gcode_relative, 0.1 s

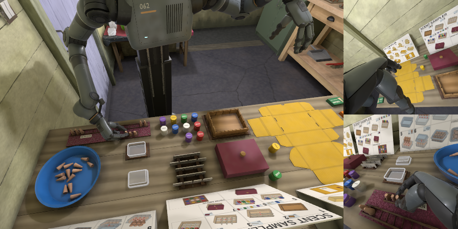R 301 -282 853, -2 73 -68, 97 -16 -20, 1, tips 15 33 124, 24 57 126, 6 44 69, -13 41 62. L 371 420 1226, 1 0 -100, -98 -17 -1, 96, tips 17 13 122, 29 -106 123, 6 -107 125, -18 -107 121. Base. Camera 796 -207 1551, -59 21 -78, 35 94 -1

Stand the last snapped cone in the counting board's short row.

T1 G91 G1 X0.2 Y-0.1 Z-2.5 A-0.1 B0.2 C0.0 S0.0
